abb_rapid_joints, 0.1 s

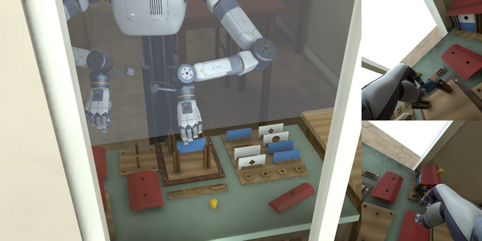R joints 68 38 -87 111 34 -77 78, 548 -108 200, 0 0 -100, 100 0 0, 11, tips 15 28 125, 15 65 125, 6 43 74, -10 40 66, -21 39 59. L joints 42 39 -65 109 16 -82 70, 545 162 146, 4 5 -100, -99 -15 -4, 0, tips 18 -41 124, 17 -58 124, 6 -44 74, -10 -40 66, -22 -39 59. Torso joints 832. Base. Camera 1729 257 1066, -81 -8 -57, -6 100 -4
T_ROB_R: MoveAbsJ [68.1,38.5,-86.6,110.8,34.3,-76.7,78.0], vmax, fine, tool0;
T_ROB_R: g_MoveTo 11.2;
T_ROB_R: Set_thumb [15.4,28.1,124.6];
T_ROB_R: Set_index [15.1,65.1,125.4];
T_ROB_R: Set_middle [6.4,43.4,73.7];
T_ROB_R: Set_ring [-9.6,40.1,65.8];
T_ROB_R: Set_little [-21.1,38.5,59.4];
T_ROB_L: MoveAbsJ [42.4,38.8,-64.6,109.4,16.3,-82.3,70.0], vmax, fine, tool0;
T_ROB_L: g_MoveTo 0.0;
T_ROB_L: Set_thumb [18.0,-40.9,123.5];
T_ROB_L: Set_index [17.0,-57.9,124.5];
T_ROB_L: Set_middle [6.4,-44.0,73.8];
T_ROB_L: Set_ring [-9.8,-40.3,65.8];
T_ROB_L: Set_little [-21.6,-39.0,59.4];
Set_torso [832.0];
Set_base [0.0,0.0,0.0];

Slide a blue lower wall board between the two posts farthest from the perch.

T_ROB_R: g_MoveTo 11.0;
T_ROB_R: Set_thumb [15.3,28.2,124.6];
T_ROB_R: Set_index [15.3,64.9,125.4];
T_ROB_R: Set_middle [6.3,43.5,73.4];
T_ROB_R: Set_ring [-9.6,40.1,65.9];
T_ROB_R: Set_little [-20.6,38.6,58.6];
T_ROB_L: MoveAbsJ [41.7,38.5,-65.0,108.3,15.3,-81.1,70.3], vmax, fine, tool0;
T_ROB_L: Set_thumb [18.9,-46.1,121.6];
T_ROB_L: Set_index [18.0,-53.5,123.4];
T_ROB_L: Set_middle [6.4,-44.1,73.7];
T_ROB_L: Set_ring [-9.3,-39.9,65.9];
T_ROB_L: Set_little [-21.1,-39.5,59.7];
